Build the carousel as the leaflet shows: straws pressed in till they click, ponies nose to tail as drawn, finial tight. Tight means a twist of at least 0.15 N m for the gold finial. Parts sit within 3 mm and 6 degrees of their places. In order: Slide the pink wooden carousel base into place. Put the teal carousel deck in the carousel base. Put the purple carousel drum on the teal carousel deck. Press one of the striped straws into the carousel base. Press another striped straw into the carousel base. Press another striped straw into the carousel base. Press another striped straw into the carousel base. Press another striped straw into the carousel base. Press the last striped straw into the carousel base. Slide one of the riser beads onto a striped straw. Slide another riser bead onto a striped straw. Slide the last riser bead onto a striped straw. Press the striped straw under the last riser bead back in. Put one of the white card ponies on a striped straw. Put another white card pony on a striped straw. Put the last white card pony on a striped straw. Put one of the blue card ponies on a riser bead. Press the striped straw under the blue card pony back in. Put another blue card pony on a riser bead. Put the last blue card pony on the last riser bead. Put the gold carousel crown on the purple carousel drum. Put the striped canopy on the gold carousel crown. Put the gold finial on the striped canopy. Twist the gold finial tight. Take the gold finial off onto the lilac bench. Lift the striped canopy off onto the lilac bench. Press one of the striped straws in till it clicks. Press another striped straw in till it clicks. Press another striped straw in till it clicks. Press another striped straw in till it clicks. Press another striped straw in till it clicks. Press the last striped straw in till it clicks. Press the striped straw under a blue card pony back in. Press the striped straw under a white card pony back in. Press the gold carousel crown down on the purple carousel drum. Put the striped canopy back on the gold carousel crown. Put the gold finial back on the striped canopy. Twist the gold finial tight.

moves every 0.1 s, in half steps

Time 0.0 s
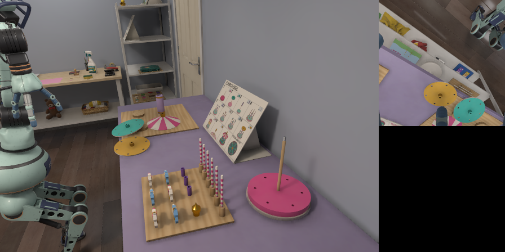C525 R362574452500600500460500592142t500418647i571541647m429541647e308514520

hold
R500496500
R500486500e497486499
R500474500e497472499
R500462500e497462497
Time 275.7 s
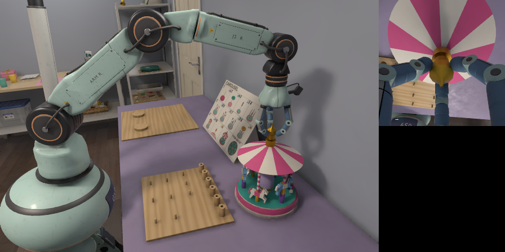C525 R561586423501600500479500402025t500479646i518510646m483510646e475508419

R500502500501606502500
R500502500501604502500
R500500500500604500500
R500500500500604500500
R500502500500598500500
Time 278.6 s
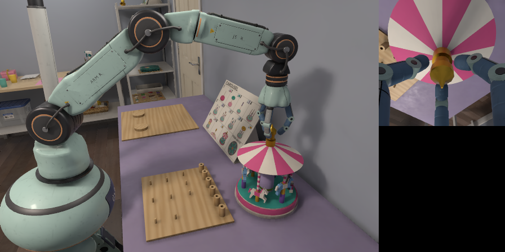C525 R561586424500600500554500416037t500474647i523513647m477513647e476509419

R500502500500388500500
R500502500500388500500
R500500500500390500500
R500500500500388500500
R500500500500388500500
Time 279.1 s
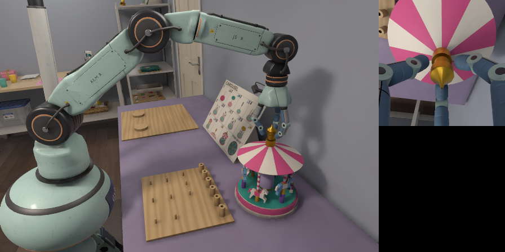C525 R561586424500600500600500493037t500474647i523513647m477513647e476508419

R500500500500388500500
R500500500501388502500
R500500500501390502500
R500500500500390500500
R500500500500390500500
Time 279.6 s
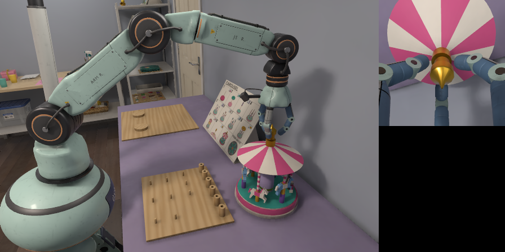C525 R561586424500600500547500588037t500474647i523513647m477513647e476509419

R500500500500390500500
R500500500500390500500
R500500500500388500500
R500500500500388500500
R500500500500388500500
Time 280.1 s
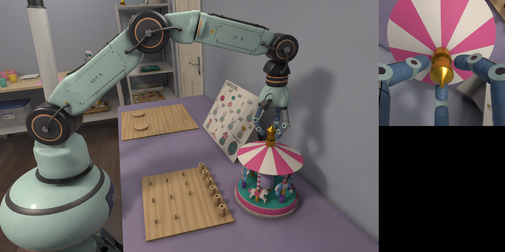C525 R561586424500600500448500585037t500474647i523513647m477513647e476509419

R500500500500390500500
R500500500500390500500
R500500500500396500500
R500500500500434500500
hold
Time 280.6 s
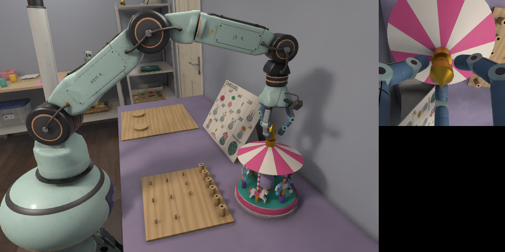C525 R561586424500600500401500513037t500474647i523513647m477513647e476509419

hold
R500500500500500500500
hold
Rt500506500i495497500m505498500
hold
Rt500506500m505497500
Rt500506500i495497500m505497500
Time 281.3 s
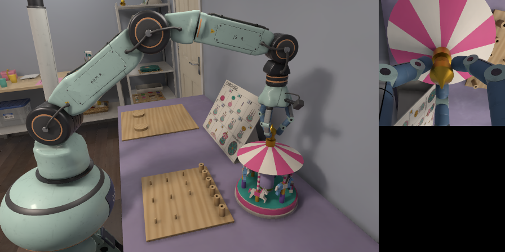C525 R561586424500600500401500511028t500478647i519511647m481511647e476509419

Rt500502499i499499499m501499499
Rt500505497i494497497m505497497
Rt500508496i490495495m509495495
Rt500509496i489494495m510494495
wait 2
Ri491494496
R500498500500506500500
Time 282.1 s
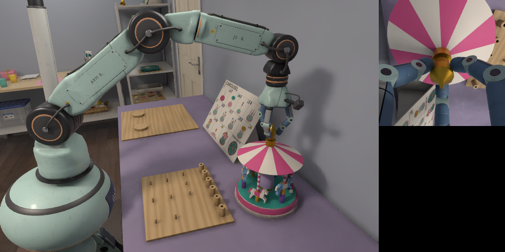C525 R561586424500600500401500511025t500480646i517510646m482511646e476509419

R500498500500518500500
R500500500500554500500
R500500500500590500500
R500500500500606500500
R500500500500610500500
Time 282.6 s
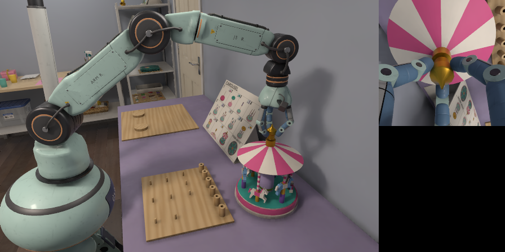C525 R561586424500600500417500556025t500480646i518510647m482511646e476509419

R500500500500610500500
R500500500500610500500
R500500500500612500500
R500500500500614500500
R500500500500612500500
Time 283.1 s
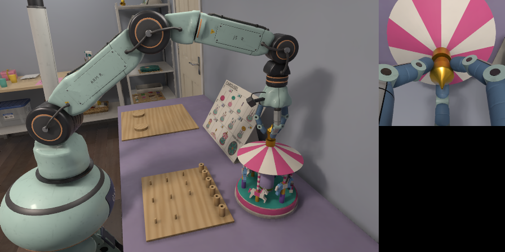C525 R561586424500600500517500599025t500480646i518510647m482511646e476509419

R500500500500610500500
R500500500500610500500
R500500500500612500500
R500500500500612500500i489495495m508493496
R500500500498612501500
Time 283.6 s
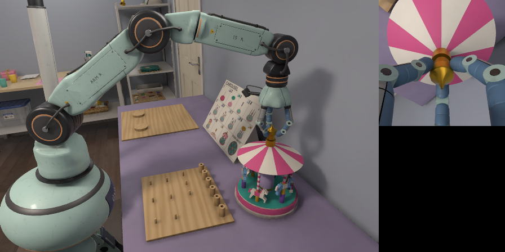C525 R561587424500600500589500545025t500480646i518510647m482511646e476509419

R500500500498610501500
R500500500500610500500
R499500498500610500500
R499500498500610500500
R500500500500612500500
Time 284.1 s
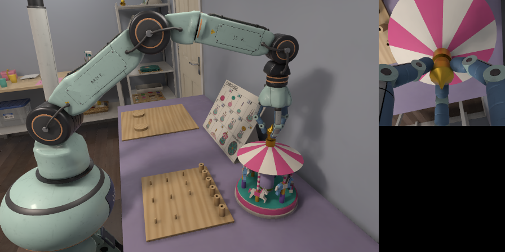C525 R561587424500600500585500447025t500480646i517510646m482511646e476509419

R499500498500614500500
R499500498500612500500
R500500500500610500500
R500500500498612501500
R500500500498612501500
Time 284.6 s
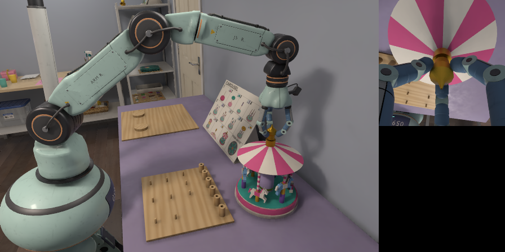C525 R561587424500600500487500401025t500480647i517510646m482510646e476509419

R498500501500612500500
R498500501499612498500
R500500500500612500500
R500500500500606500500i491494495
R500500500500576500500
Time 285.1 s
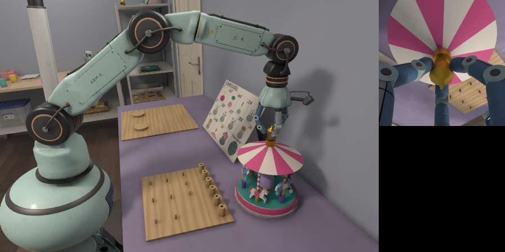C525 R561587424500600500408500460025t500480646i517510646m482510646e476509419

R500500500500544500500
R500500500500520500500
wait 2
Rt500506498i493496497m507496497
Rt500502499i498498499m502498499
Rt500499500i501500500m499500500
Rt500497500i503502500m497501500
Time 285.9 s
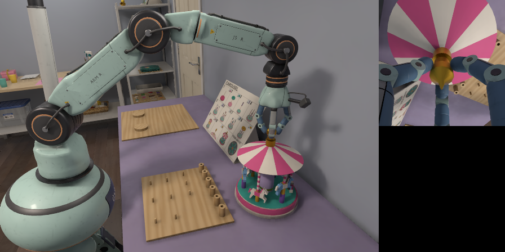C525 R561587424500600500402500479027t500479647i518510646m481511646e476509419

Rt500496500i504502500m496502500
hold
Rt500497500
Ri501501500
R500500500500496500500i501501500
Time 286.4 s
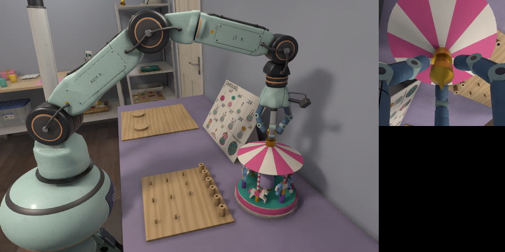C525 R561587424500600500402500479035t500474647i522512646m478513646e476509419

R500500500500482500500
R500500500500464500500
R500500500500430500500
R500500500500398500500
R500500500500382500500
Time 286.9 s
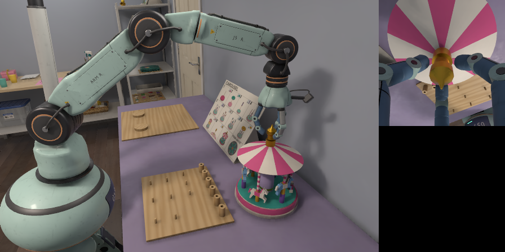C525 R561587424500600500432500426036t500474647i523513646m477513646e476509419

R500500500500380500500
R500500500500380500500
R500500500500382500500
R500500500500380500500
R500500500500380500500
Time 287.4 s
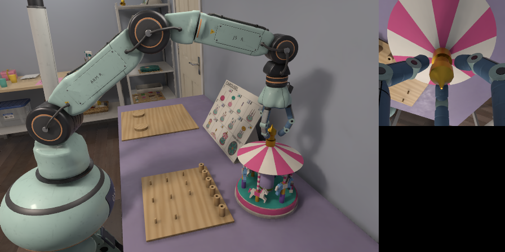C525 R561587424500600500537500407036t500474647i523513646m477513646e476509419

R500500500500382500500
R500500500500382500500
R500500500500380500500
R500500500500380500500
R500500500501378502500
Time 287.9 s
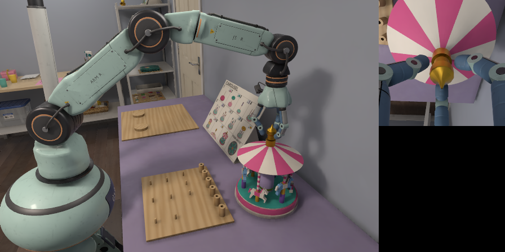C525 R561587424500600500600500492036t500474647i523513646m477513646e476508419

R500500500501382502500
R500500500500382500500
R500500500500380500500
R500500500500378500500
R501500502500378500500
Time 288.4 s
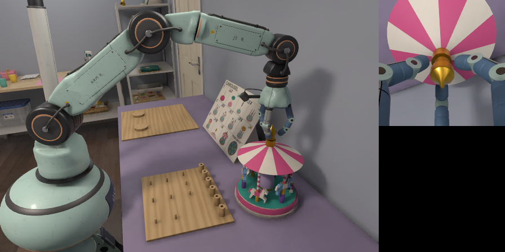C525 R561587424500600500551500586036t500474647i523513646m477513646e476509419

R500500500500380500500
R500500500500380500500
R500500500500380500500
R500500500500382500500
R500500500500380500500
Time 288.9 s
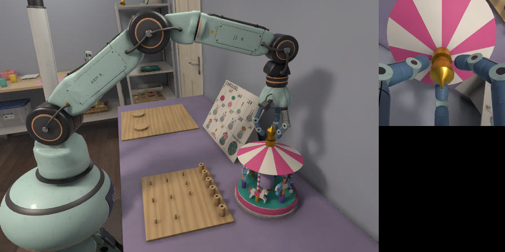C525 R561587424500600500445500584036t500474647i523513646m477513646e476509419

R500500500500380500500
R500500500500380500500
R500500500500388500500
R500500500500430500500
R500500500500474500500
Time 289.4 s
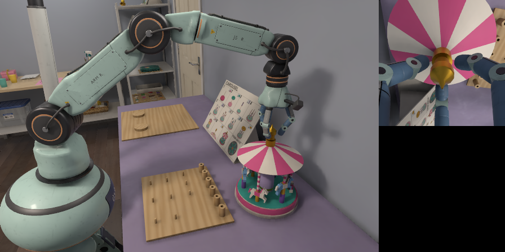C525 R561587424500600500401500512036t500474647i523513646m477513646e476509419

hold
hold
Rt500505500i496498500m504498500
hold
Rt500505500i496498500m504498500
Rt500505500i496498500m504498500
